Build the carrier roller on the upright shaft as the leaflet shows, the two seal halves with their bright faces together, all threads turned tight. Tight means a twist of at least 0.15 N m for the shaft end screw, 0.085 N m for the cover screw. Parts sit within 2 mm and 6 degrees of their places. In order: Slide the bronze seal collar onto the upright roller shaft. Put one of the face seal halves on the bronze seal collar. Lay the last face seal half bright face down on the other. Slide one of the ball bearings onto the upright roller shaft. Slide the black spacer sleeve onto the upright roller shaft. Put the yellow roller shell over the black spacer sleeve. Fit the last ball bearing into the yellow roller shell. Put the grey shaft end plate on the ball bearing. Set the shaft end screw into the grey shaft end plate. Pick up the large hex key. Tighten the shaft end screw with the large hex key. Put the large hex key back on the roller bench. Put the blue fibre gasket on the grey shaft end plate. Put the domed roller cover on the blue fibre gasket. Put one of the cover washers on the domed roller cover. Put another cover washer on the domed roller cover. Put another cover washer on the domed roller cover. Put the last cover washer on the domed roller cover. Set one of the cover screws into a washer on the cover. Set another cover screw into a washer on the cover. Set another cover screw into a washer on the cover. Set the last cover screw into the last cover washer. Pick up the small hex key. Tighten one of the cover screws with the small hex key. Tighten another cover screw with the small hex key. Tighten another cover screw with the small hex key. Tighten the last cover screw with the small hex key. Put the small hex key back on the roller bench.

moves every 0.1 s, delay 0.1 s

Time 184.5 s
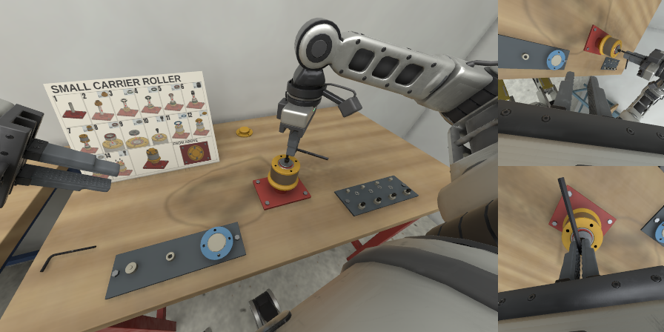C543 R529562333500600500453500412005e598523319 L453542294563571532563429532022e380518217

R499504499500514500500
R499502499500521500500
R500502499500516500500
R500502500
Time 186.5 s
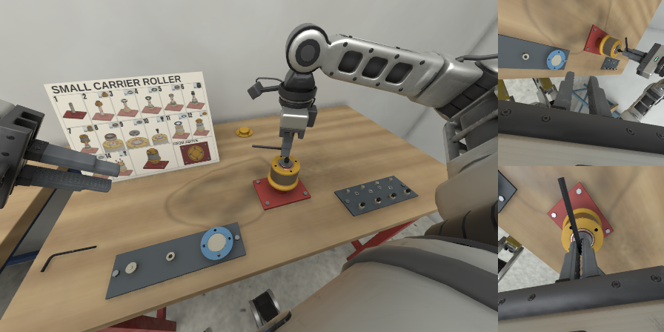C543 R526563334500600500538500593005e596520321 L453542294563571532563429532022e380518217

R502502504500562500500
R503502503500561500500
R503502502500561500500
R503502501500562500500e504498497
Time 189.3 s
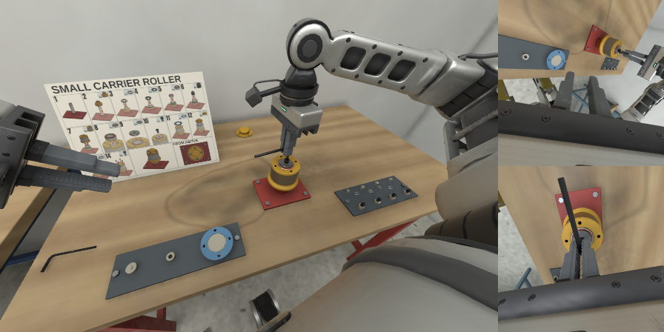C543 R526561333500600500444500583005e596520320 L453542294563571532563429532022e380518217

R503500497500441500500
R504500498500441500500
R504500499500440500500
R504500500500440500500e504500497
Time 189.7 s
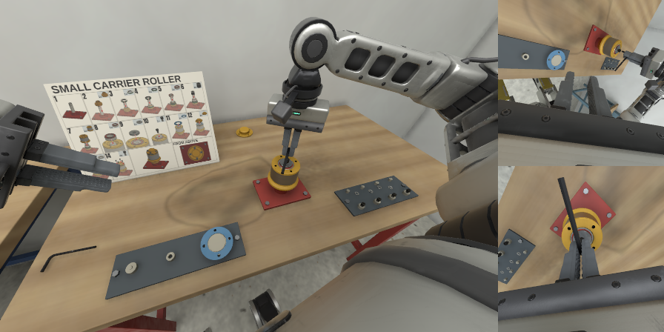C543 R527561332500600500400500510005e597522320 L453542294563571532563429532022e380518217

R504500501500441500500e504499497
R503500502500441500500e502499498
R503500503499440500500
R503500503500444500500
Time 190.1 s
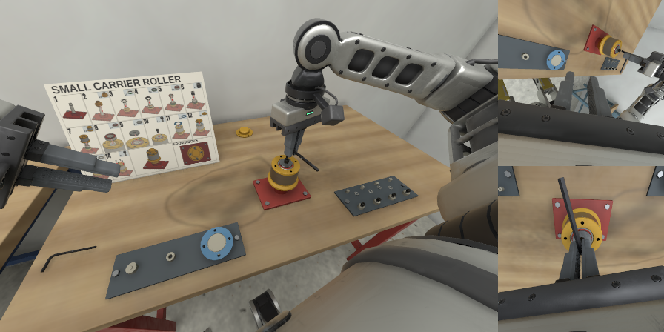C543 R529561332500600500429500429005e598522319 L453542294563571532563429532022e380518217

R502502501500465500500
R500503500
R500504500500500500500
R500505500500505500500
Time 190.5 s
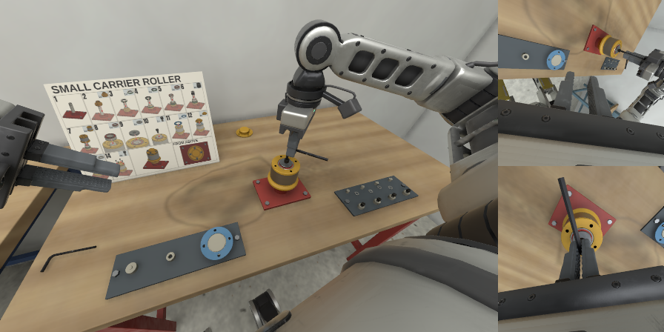C543 R529562333500600500453500412005e598523319 L453542294563571532563429532022e380518217

R500504499500514500500
R499503499500521500500
R499503499500516500500
hold
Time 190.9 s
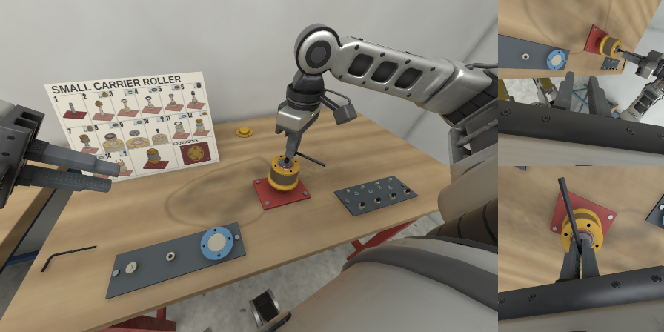C543 R529563332500600501435500424005e598523319 L453542294563571532563429532022e380518217

hold
R498503500499526500500
R497503499499551500500
R496503499500560499500e498497502
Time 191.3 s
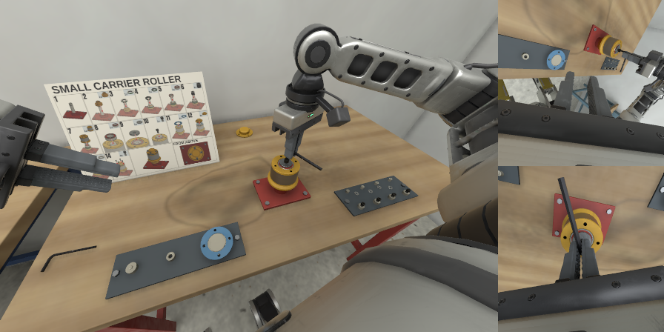C543 R529563332500600500412500452005e598523319 L453542294563571532563429532022e380518217

R496503499500561499500
R496503500500561500500
R496503501500561500500
R496503502500562500500
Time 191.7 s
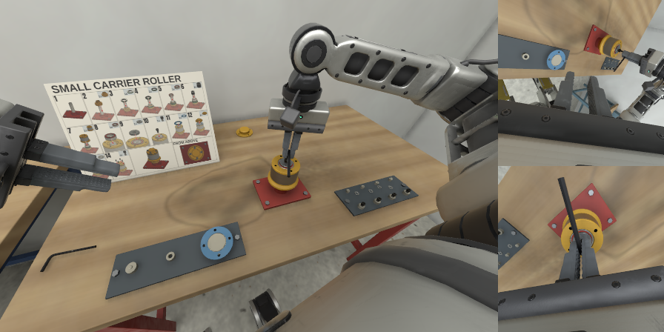C543 R527562332500600500407500538005e596522320 L453542294563571532563429532022e380518217

R497503503500562500500e499497501
R498503504500561500500
R498503504500561500500
R499503504500561500500
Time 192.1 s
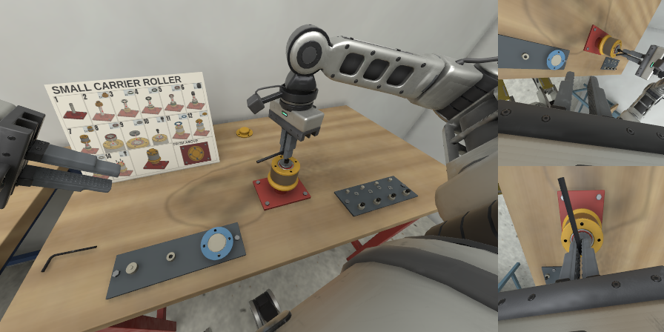C543 R526563333500600500472500596005e595522321 L453542294563571532563429532022e380518217

R500503504500561500500
R501502504500562500500e501498499
R502501504500561500500e502495498
R502500503500560500500
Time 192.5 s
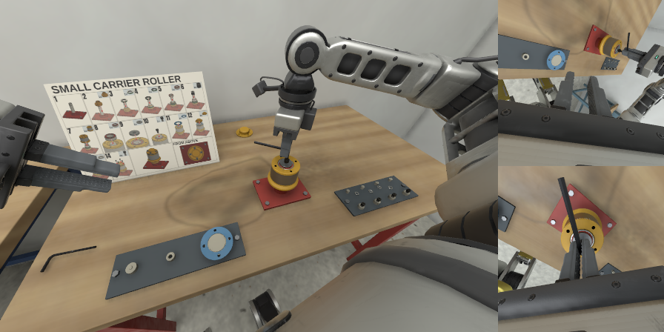C543 R526563335500600500558500581005e596521320 L453542294563571532563429532022e380518217

R503500503500560500500
R503500502500561500500
R503500501500561500500
R503500500501561500500
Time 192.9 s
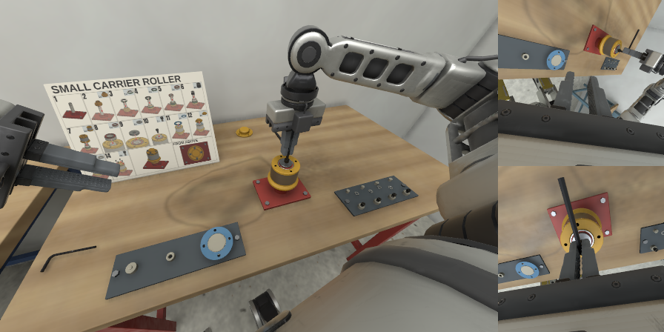C543 R528564336500600500600500505005e597521320 L453542294563571532563429532022e380518217

R503500499501560500500e503497497
R503500498500560500500
R502500498500558501500
R501500498500543500500
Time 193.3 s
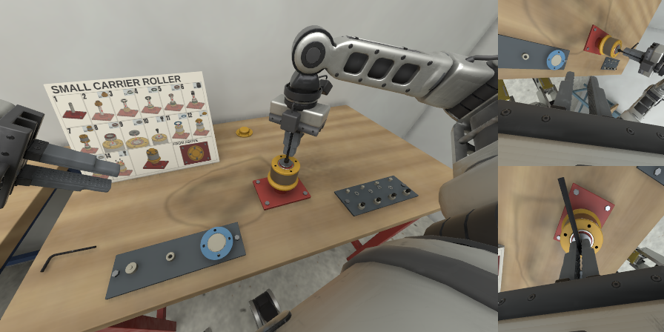C543 R529564335500600500568500426005e598520318 L453542294563571532563429532022e380518217

R500498499500526500500
R499495500
R499492500501498501500
R498493502501475501500
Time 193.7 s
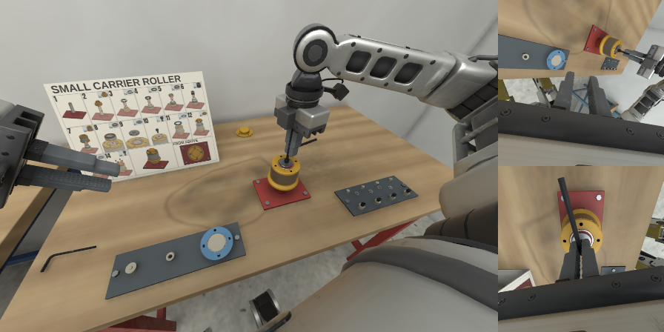C543 R529562335500600500551500414005e598520318 L453542294563571532563429532022e380518217

R498497503500453500500e499497501
R497500503500442500500
R496500501500440500500
R496500500500441500500
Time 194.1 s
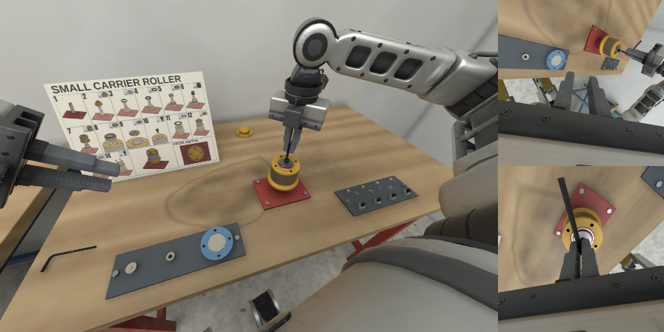C543 R528561335499600500597501474005e597520319 L453542294563571532563429532022e380518217

R496500500500441500500
R497500499500440500500e497499502
R497500499500440500500
R497500498500441500500
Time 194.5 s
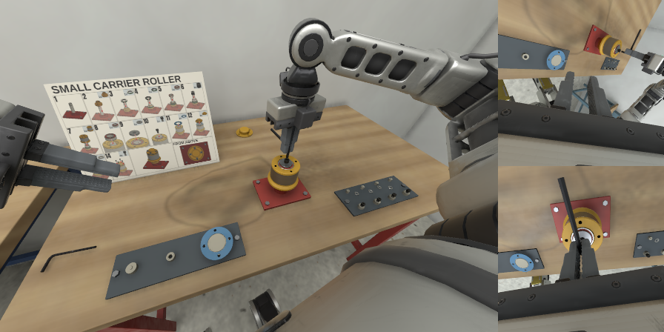C543 R526561335499600500581501558005e596520320 L453542294563571532563429532022e380518217

R498500497500441500500
R498500496500440500500
R499500496500440500500e498500501
R500500496500441500500e499498500
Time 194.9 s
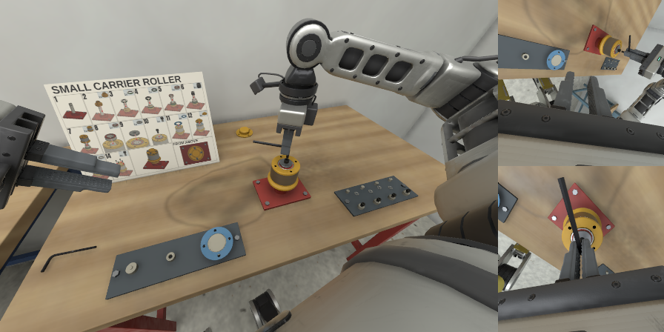C543 R526561334500600499507501600005e595521321 L453542294563571532563429532022e380518217

R501500496500441500500e501499499
R502500496500440500500
R502500497500440500500
R503500498500441500500
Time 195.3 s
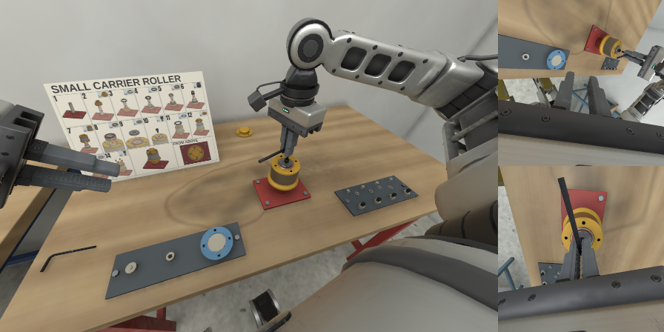C543 R526561332500600500427500569005e596521321 L453542294563571532563429532022e380518217

R504500498500441500500
R504500499500440500500e505501497
R504500500500440500500e504499497
R504500501499441500500e502500498
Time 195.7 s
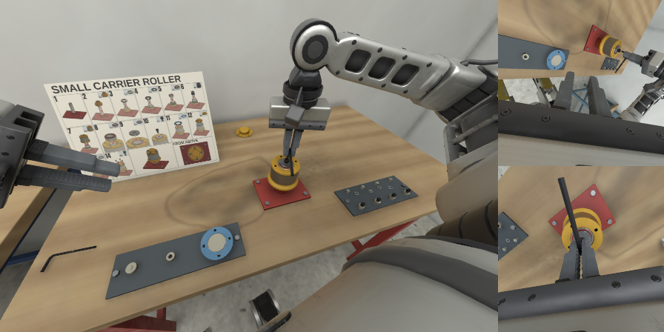C543 R528561332500600500401501487005e597522320 L453542294563571532563429532022e380518217

R503500502499441500500e504502498
R503500503500440501500
R503500502500444500500
R501501501500466500500
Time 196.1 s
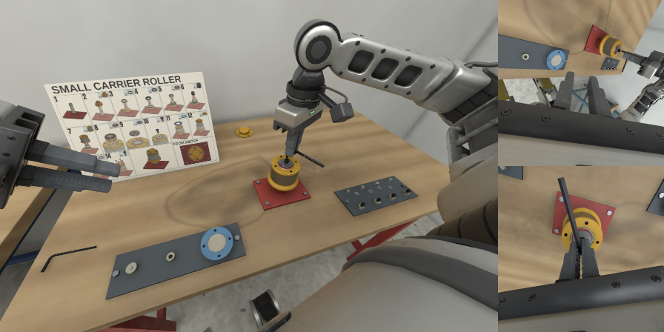C543 R529561333500600500445500417005e598523319 L453542294563571532563429532022e380518217

R500503501
R500505500500500500500
R500506500500504500500
R499504499500514500500
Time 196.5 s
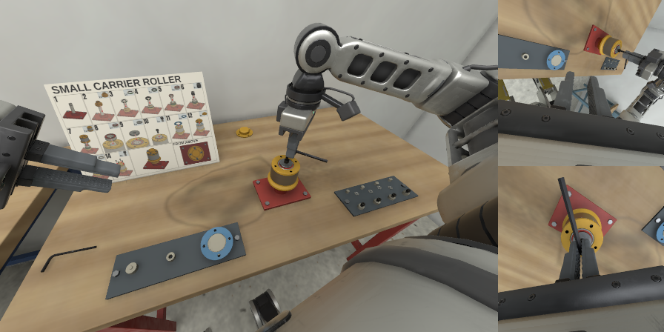C543 R529563333500600500451500413005e598524319 L453542294563571532563429532022e380518217

R499503499500521500500
R499503499500516500500
R500503500
hold
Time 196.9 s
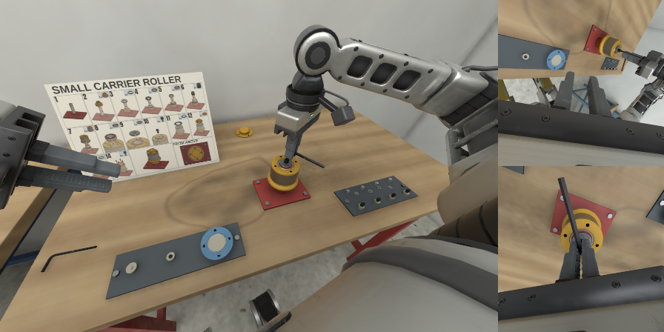C543 R529563332500600500435500424005e598524319 L453542294563571532563429532022e380518217

hold
R499503500500525499500
R497503499500550499500e497498502
R496503499500561500500
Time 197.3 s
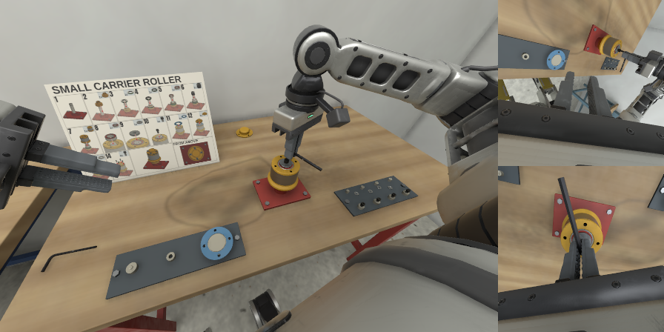C543 R529563332500600500413500451005e598524319 L453542294563571532563429532022e380518217

R496503499500561500500
R496503500500561500500
R496503501500561500500e497498502
R496503502500562500500e497496502
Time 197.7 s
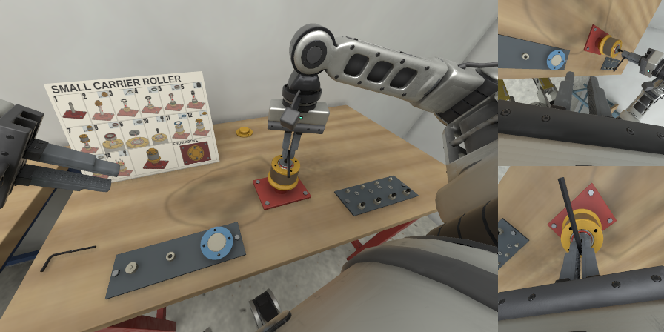C543 R527563332500600500407500538005e596523320 L453542294563571532563429532022e380518217

R497503503499562500500e499497501
R498503504499561500500
R498503504500561500500
R499503504500562500500
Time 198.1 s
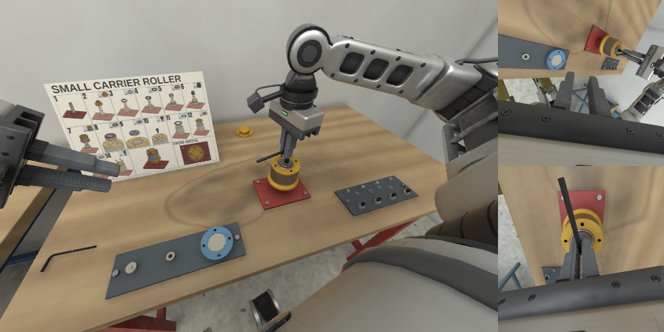C543 R526563333500600500472500596005e595522321 L453542294563571532563429532022e380518217

R500503504500562500500
R501503504500561500500e501498499
R502503504500561500500e502495498
R502503503500561500500
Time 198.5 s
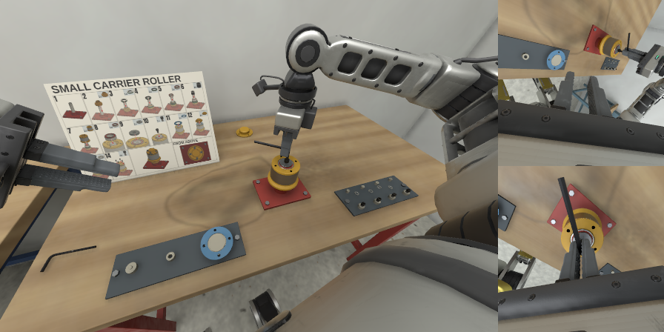C543 R526563335500600500557500582005e596521321 L453542294563571532563429532022e380518217

R503503503500561500500
R503503502500562500500
R504503501500562500500
R504503500500561500500
